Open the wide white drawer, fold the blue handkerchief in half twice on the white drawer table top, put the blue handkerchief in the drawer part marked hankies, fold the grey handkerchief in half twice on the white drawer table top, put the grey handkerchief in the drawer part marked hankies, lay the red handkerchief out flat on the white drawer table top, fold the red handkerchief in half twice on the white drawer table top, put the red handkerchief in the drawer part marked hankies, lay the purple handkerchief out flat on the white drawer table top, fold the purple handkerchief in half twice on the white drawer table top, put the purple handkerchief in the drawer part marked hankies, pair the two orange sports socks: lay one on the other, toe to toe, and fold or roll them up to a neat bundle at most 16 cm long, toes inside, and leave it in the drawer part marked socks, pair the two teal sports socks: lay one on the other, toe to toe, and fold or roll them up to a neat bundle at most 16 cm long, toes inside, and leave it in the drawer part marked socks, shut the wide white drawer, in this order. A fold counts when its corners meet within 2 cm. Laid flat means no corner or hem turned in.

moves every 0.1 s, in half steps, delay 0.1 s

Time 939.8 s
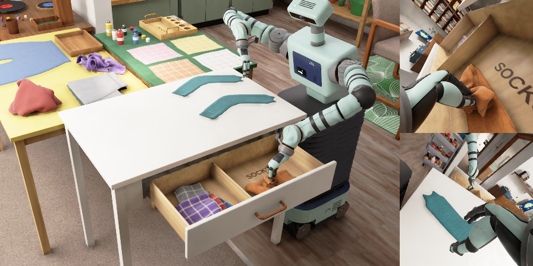C533 R557725726500600500507500400056t513505605i518573605m503574605e545687822 L578779592500600500572500569001t512470606i517457606m503456606e656691607

Lt501517499i501478500m500480500
Lt501520499i500479499m500481500
Lt500514499
Lt500505499i500495499m500493499
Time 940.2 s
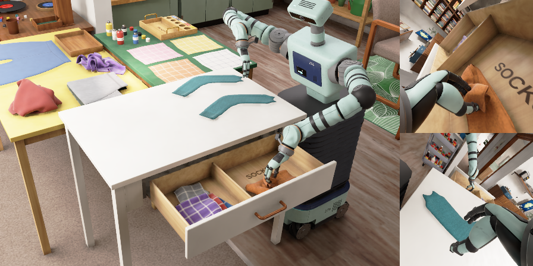C533 R557725726500600500507500400056t513505605i518573605m503574605e545687822 L578779592500600500572500569038t513486605i518435605m503436605e656691607

Li500499500m500496499
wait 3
Lm500500501
hold
hold
L503496504m500501501
Lm500501500
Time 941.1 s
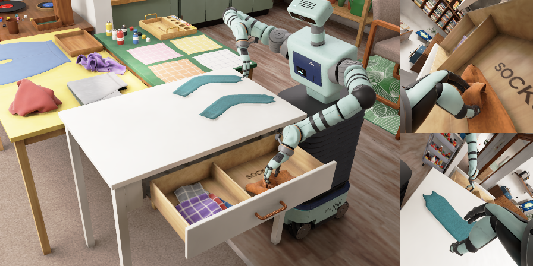C533 R557725726500600500507500400056t513505605i518573605m503574605e545687822 L578779592500600500572500569041t513487604i518434605m503433605e656691607

L502494501m500501500
L500492500
L500490500
L501482498500502500500
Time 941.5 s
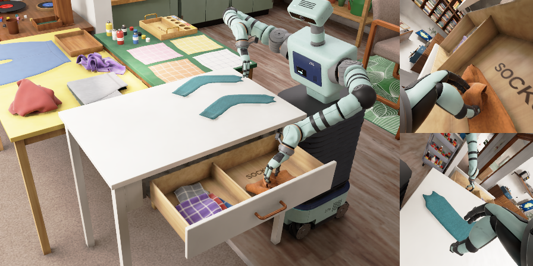C533 R557725726500600500507500400056t513505605i518573605m503574605e545687822 L578778592500600500572500569041t513487604i518434605m503434605e656691607

L500474496499504502500
L496470494
L495470493500502500500
L489468490500504500500
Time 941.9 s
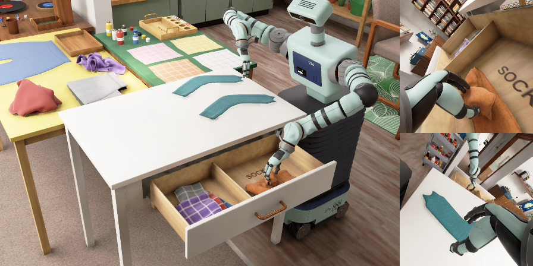C533 R557725726500600500507500400056t513505605i518573605m503574605e545687822 L577773591500600500573500568041t513487604i518434605m503434605e658688607

L483464485500504500500
L478462482500504500500
L479464485e481486506
L488478492e482492504
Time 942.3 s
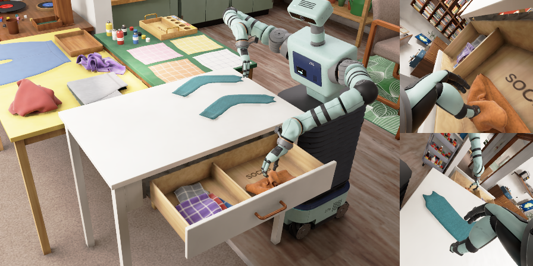C533 R557725726500600500507500400056t513505605i518573605m503574605e545687822 L573767588500600500575500566041t513487604i518434605m503434605e656686608

Le492496503
hold
hold
hold
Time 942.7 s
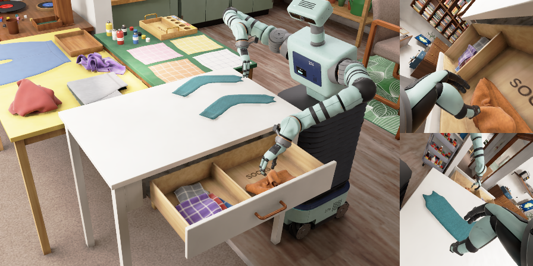C533 R557725726500600500507500400056t513505605i518573605m503574605e545687822 L572764587500600500575500566041t513487604i518434605m503434605e655684609

hold
L502496501
L498498499
L492504494504496497500
L485510490505494494500
L476516486506490492500
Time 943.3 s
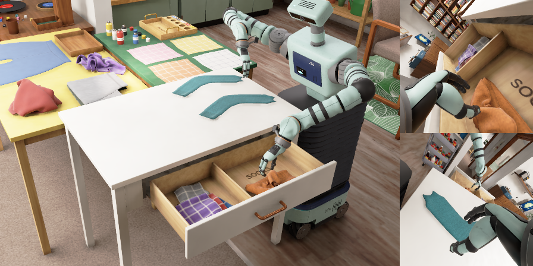C533 R557725726500600500507500400056t513505605i518573605m503574605e545687822 L571765586501600501575499567041t513487604i518434605m503434605e653685609

L470518483509488491500
L473520487510488489500
L479520489509488491500
L486520493505490494500
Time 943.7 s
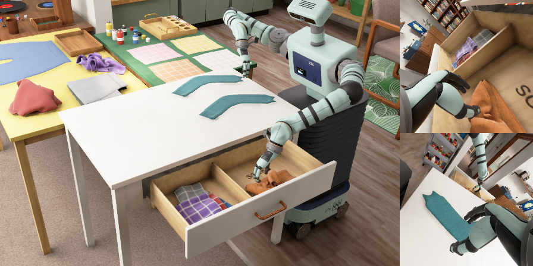C533 R557725726500600500507500400056t513505605i518573605m503574605e545687822 L565769583508599509569488572041t513487604i518434605m503434605e643689611

L491520496504494497500
L493522496503498499500
L494522499501498498500
L496522498
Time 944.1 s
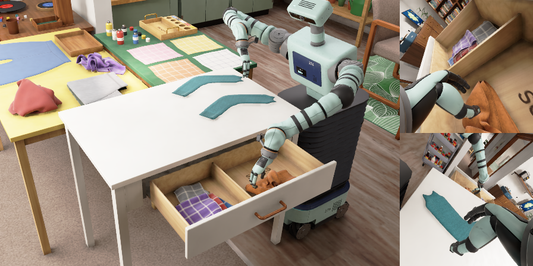C533 R557725726500600500507500400056t513505605i518573605m503574605e545687822 L562776581511598513564483575041t513487604i518434605m503434605e636696613

L496520498501498498500
L496522498
L497520501500498500500
L500514500500498500500
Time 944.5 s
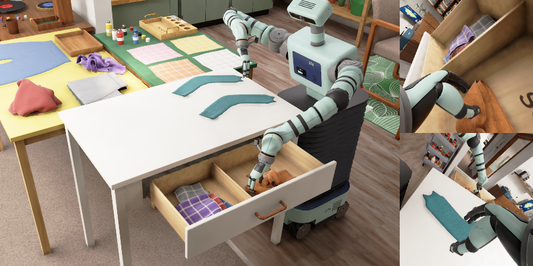C533 R557725726500600500507500400056t513505605i518573605m503574605e545687822 L560781581512598514563481575041t513487604i518434605m503434605e633700614

L502508501
hold
hold
hold
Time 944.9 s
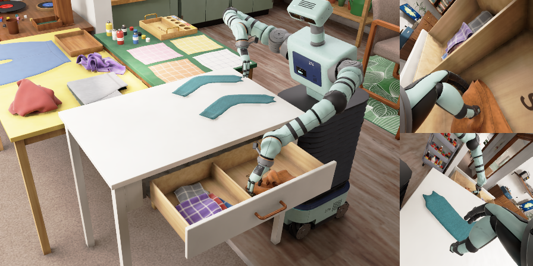C533 R557725726500600500507500400056t513505605i518573605m503574605e545687822 L560783581512598515562481576041t513487604i518434605m503434605e633701614

L504498502
L504502502
L503502504
L503502504
L504502502
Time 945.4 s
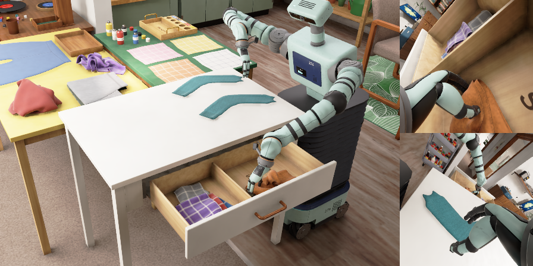C533 R557725726500600500507500400056t513505605i518573605m503574605e545687822 L560784581512598515562481576041t513487604i518434605m503434605e633702614

L504504502
hold
hold
Lt500499501i500501500m500501500
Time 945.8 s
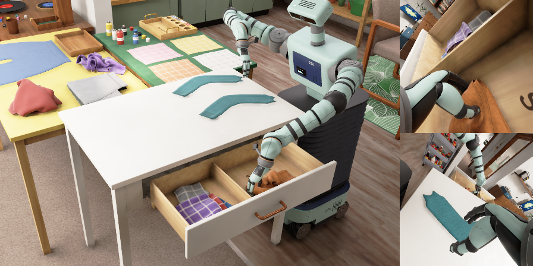C533 R557725726500600500507500400056t513505605i518573605m503574605e545687822 L560784581512598514562482576040t513487604i518435605m503434605e633702614

Lt500495500i500505500m500505500
hold
Lt500495500m500505500
Lt500496500i500505500m500505500
Lt500496500i500505500m500505500
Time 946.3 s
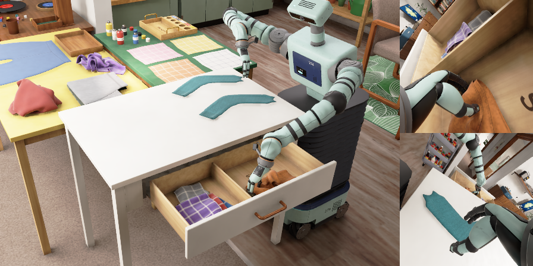C533 R557725726500600500507500400056t513505605i518573605m503574605e545687822 L560784581511598514562482576032t513483604i518438605m503439605e633702614

L504502504t500496500i500505500m500505500
Lt500496500i500505500m500505500
Lt500495500i500505500m500505500
Lt500495500i500505500m500505500
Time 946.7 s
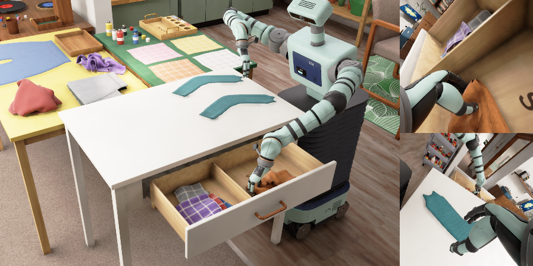C533 R557725726500600500507500400056t513505605i518573605m503574605e545687822 L560785581512598514562481576024t513481605i518443605m503445605e633702614

Lt500494500i500505500m500506500
Lt500494500i500505500m500506500
Lt500493500i500505500m500506500
Li500506500m500506500
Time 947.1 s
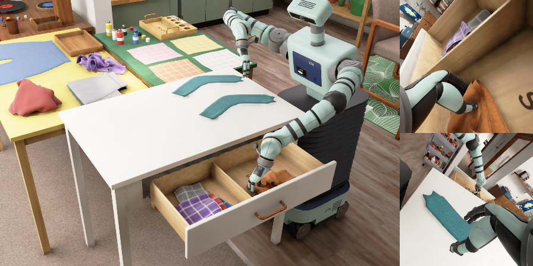C533 R557725726500600500507500400056t513505605i518573605m503574605e545687822 L560785581512598515562481576016t512478605i518449605m503451606e633702614

Lt500497499i500506500m500506499
Li500507500m500507499
Li500508499m500507499
Li500508498
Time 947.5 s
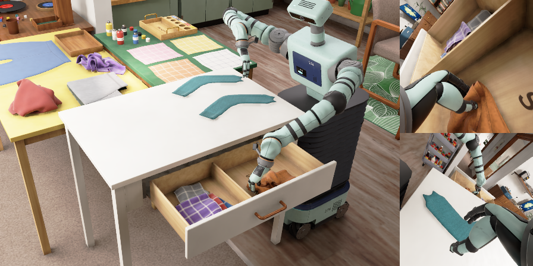C533 R557725726500600500507500400056t513505605i518573605m503574605e545687822 L560784581512598515562481576011t512478605i518454606m503456606e633702614

Lt501489498i499506498m500503498
Lt502480495i498509496m501505496
Lt503472491i498513494m501508495
Lt504472490i499514493m501509495
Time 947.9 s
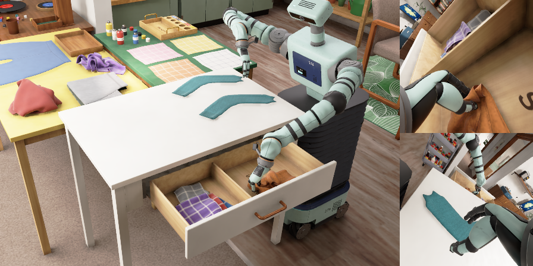C533 R557725726500600500507500400056t513505605i518573605m503574605e545687822 L560785581512598515562481576006t511477605i517459605m503459606e633702614

hold
L506500501i499514493
hold
hold
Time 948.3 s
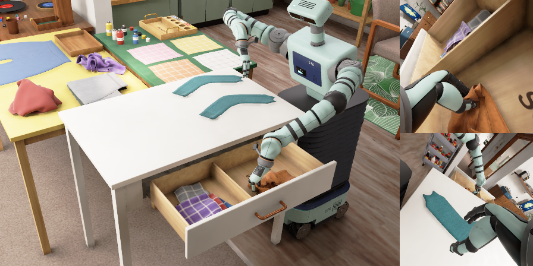C533 R557725726500600500507500400056t513505605i518573605m503574605e545687822 L561784581512598515562481576004t511475605i517459605m503458606e633702614

L504502502m501510495
hold
L505500503
hold
hold
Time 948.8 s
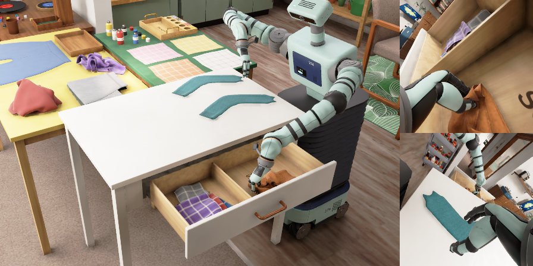C533 R557725726500600500507500400056t513505605i518573605m503574605e545687822 L561785581512598515562481576004t512475605i518459605m505458607e633702614

L504502502
L505502503
hold
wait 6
L504494502
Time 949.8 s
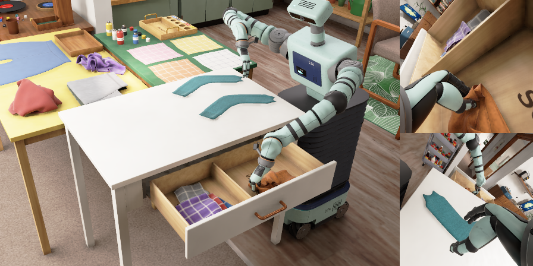C533 R557725726500600500507500400056t513505605i518573605m503574605e545687822 L561785581512598515562481576004t512475605i518459605m505458607e633702614

L505486503499502502500
L505476503496504503500
L505468503496504504500
L506468505496504504500
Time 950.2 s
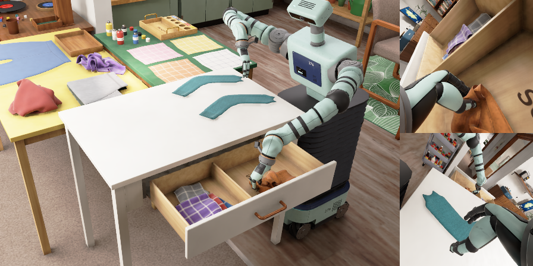C533 R557725726500600500507500400056t513505605i518573605m503574605e545687822 L561781581511599513564483575004t512475605i518460605m505458607e635699613

L508468506496504504500
L509470504496504504500
L509472504496504503500
L510472507496506504500
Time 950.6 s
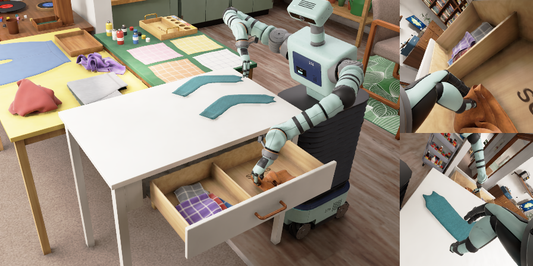C533 R557725726500600500507500400056t513505605i518573605m503574605e545687822 L563775582508599509567488574004t512475605i518460605m505458607e639694611

L512472508495506506500
L515472510495506506500
L519474512495508506500e520480496
L521474512495508506500
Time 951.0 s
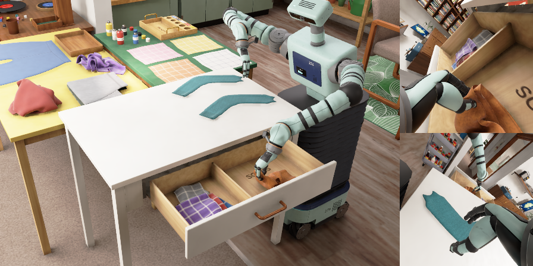C533 R557725726500600500507500400056t513505605i518573605m503574605e545687822 L565769584503600504571495570004t512475605i518459605m505458607e646688610

L522476513493506505500
L521480515492506507500
L522482513494508508500
L522484513495508506500
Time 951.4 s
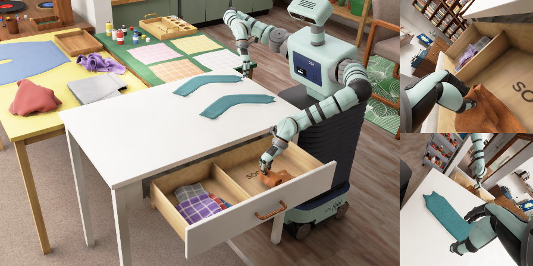C533 R557725726500600500507500400056t513505605i518573605m503574605e545687822 L569765586499600499574502567004t512475605i518459605m505458607e652686609

L523486516494508508500
L525486517494510508500
L526486515496510509500
L527488518496508509500
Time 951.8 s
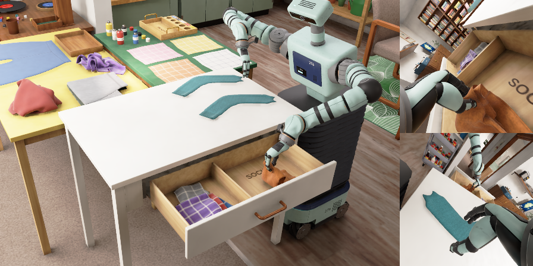C533 R557725726500600500507500400056t513505605i518573605m503574605e545687822 L574762589491599494579511561004t512475605i518459605m505458607e663685607

L527490518494508508500
L528492516494508508500
L528494516494510508500
L526496515494510508500
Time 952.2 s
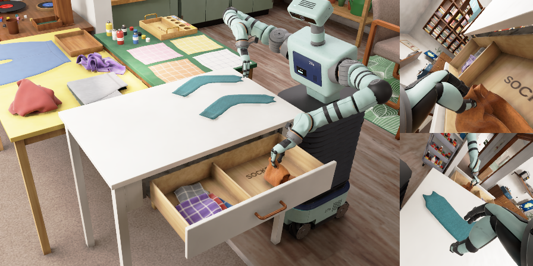C533 R557725726500600500507500400056t513505605i518573605m503574605e545687822 L579761592485598490581518556004t512474605i518459605m505458607e669686607

L525498517496510509500
L527502518496510509500
L525506517496510507500
L526508515496510507500
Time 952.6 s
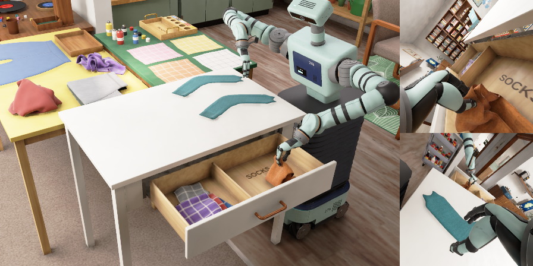C533 R557725726500600500507500400056t513505605i518573605m503574605e545687822 L585761596478597487584525548004t512474605i518459605m505458607e677687607

L526508515496510507500
L524510514496510507500
L522512513496510507500
L521512512499508506500
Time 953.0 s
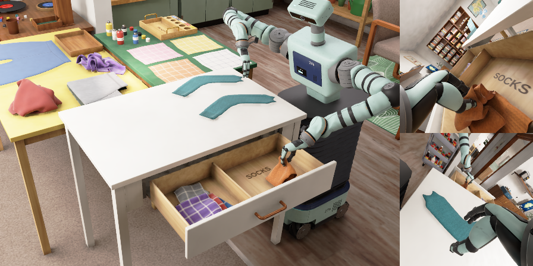C533 R557725726500600500507500400056t513505605i518573605m503574605e545687822 L590764599472595486586531541004t512474605i518459605m505458607e684689608

L521514512500508504500
L518518513499508502500
L517520511500506500500
L513516509500506500500
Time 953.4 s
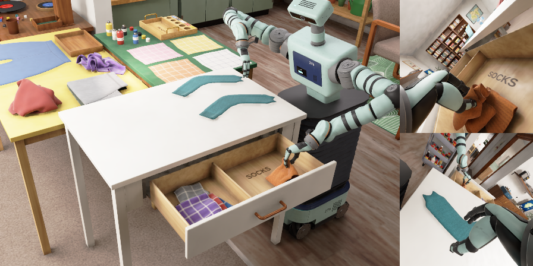C533 R557725726500600500507500400056t513505605i518573605m503574605e545687822 L593768601469594487587533536004t513474605i518459605m505458607e687691608

L508510506
L504502504499502502500
hold
hold
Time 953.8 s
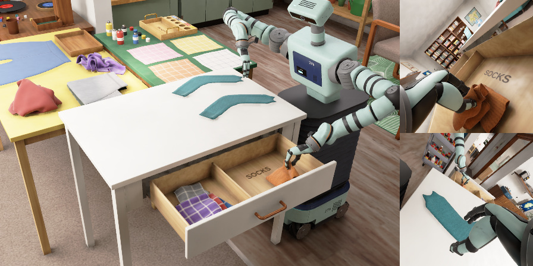C533 R557725726500600500507500400056t513505605i518573605m503574605e545687822 L595771602468594488588534534004t513474605i518459605m505458607e688692608

hold
L504500500501498498500
L508502502503498495500
L512502504502498492500
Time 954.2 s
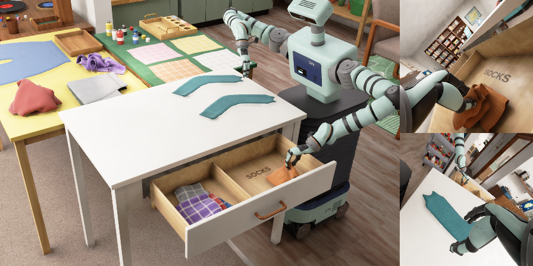C533 R557725726500600500507500400056t513505605i518573605m503574605e545687822 L595771602469594488588533535004t513474605i518459605m505458607e688692608

L515504505503498490500
L513506506504496488500
L511510505504496488500
L510510503505496489500e483494498
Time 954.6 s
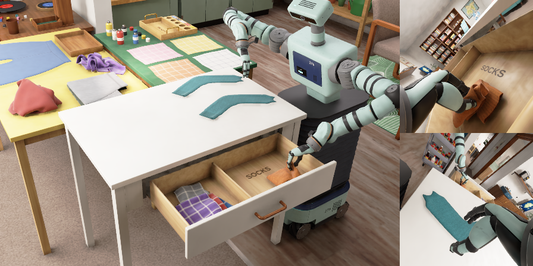C533 R557725726500600500507500400056t513505605i518573605m503574605e545687822 L598773603477597490589525538003t513474605i518459605m505458607e688691609

L508512502506494487500
L504508502504496488500
L504504502504498493500
L504500502502498496500
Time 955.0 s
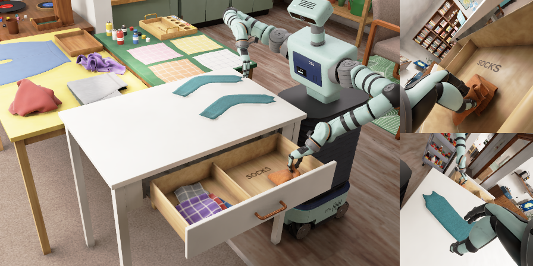C533 R557725726500600500507500400056t513505605i518573605m503574605e544687822 L599776603485599493590516541003t513474605i518459605m505458607e685690608

hold
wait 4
L500498500
hold
hold
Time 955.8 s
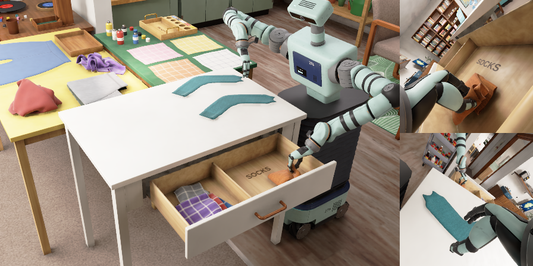C533 R557725726500600500507500400056t513505605i518573605m503574605e545687822 L600776603486599494590515542003t513474605i518459605m505458607e684690608

hold
Lt502478492i498512495m499508495
Lt501488497i499500499m499498498
Lt500501499i500488500m499489500
L504496502t501505500i501483501m500487500
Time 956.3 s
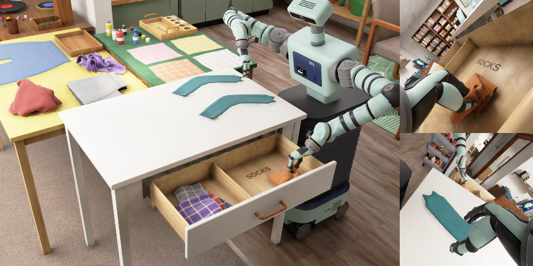C533 R557725726500600500507500400056t513505605i518573605m503574605e545687822 L600776603486599494590515542005t512474605i517458605m504456606e684690608

Lt501507500i501483500m500486499
L503496504i500489499m500491499
L503496504501500498500t500502500i500497499m500496499
L504496504
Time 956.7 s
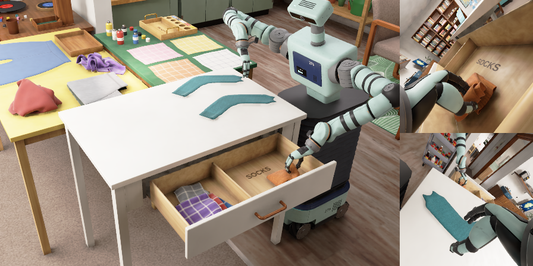C533 R557725726500600500507500400056t513505605i518573605m503574605e545687822 L600776604486599494590515542027t513480605i518440605m504441605e685690608

L504494504501500498500i500501500
L506492505502500496500
L510490507503500495500
L512488508504500493500
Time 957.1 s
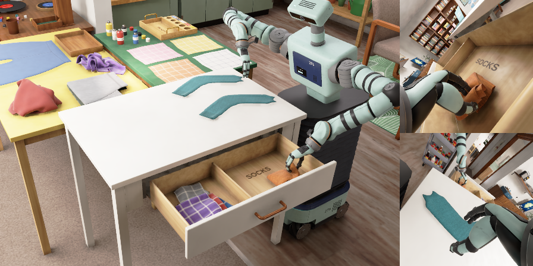C533 R557725726500600500507500400056t513505605i518573605m503574605e545687822 L601775604489599495590512542027t513480605i518441605m504441605e685689608

L512484508504500493500
L512482508503500495500
L512480508502500496500
L512476508
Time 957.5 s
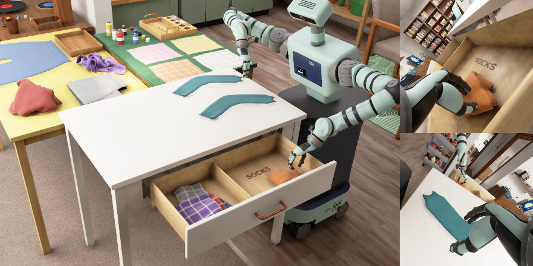C533 R557725726500600500507500400056t513505605i518573605m503574605e545687822 L604772606493600497590507542026t513480605i518441605m504441605e687687609

L508472506501500498500
L504468504
L498460504500498500500
L493452501499496502500
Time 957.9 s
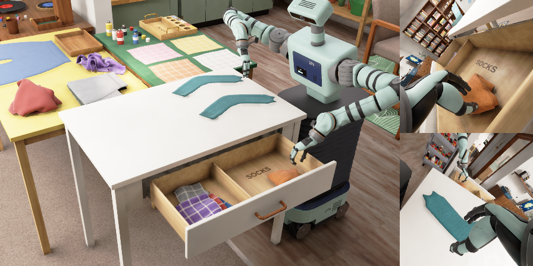C533 R557725726500600500507500400056t513505605i518573605m503574605e545687822 L605766607494600498590506543026t513480605i518441605m504441605e691685611

L489446499499496502500
L487446498499496502500
L491464500
hold
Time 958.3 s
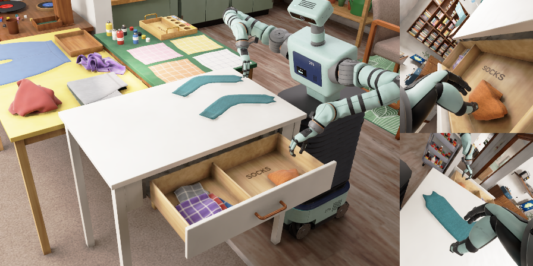C533 R557725726500600500507500400056t513505605i518573605m503574605e544687822 L602756607493600497589507545026t513480605i518441605m504441605e694683612

hold
hold
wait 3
R503498499t500505500i500494500m500495500 L500480500500502500500t500506500i500494500m500494500
R507498495 L499460502498504499500
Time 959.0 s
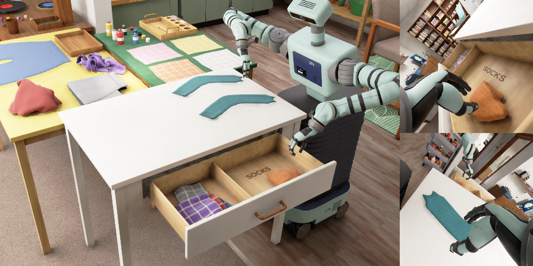C533 R557725726500600500507500400056t513505605i518573605m503574605e544687822 L602755606493600497589507545027t513480605i518441605m504441605e694683613

R511498492500498500500i500494500m500495500 L496444504498508499500
R512500490t500504500i500496500m500495500 L492436507501510498500
R511500487500496500500t500504500m500496500 L487436509501510498500
R511500487t500504500m500497500 L482444513500510500500
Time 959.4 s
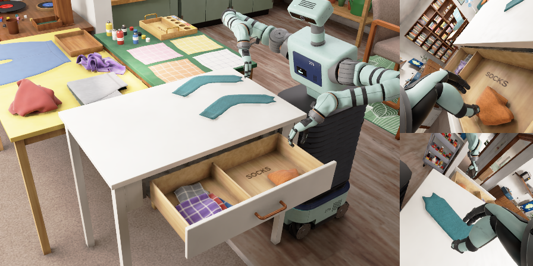C533 R559726724500600500509500400044t513510605i518566605m503567605e542688819 L601743607494600497592507540038t512486605i518435605m504435605e696681614

R513500488498498499500i500498500 L479456514500510500500
R515500487497496501500t500508499i500493499m500496499 L476464517500512500500
R516500486499496502500t500502500i500499500m500499500 L468470529501516498500
R515502483500496500500t500499500i500502500 L460474540501518498500e453478492
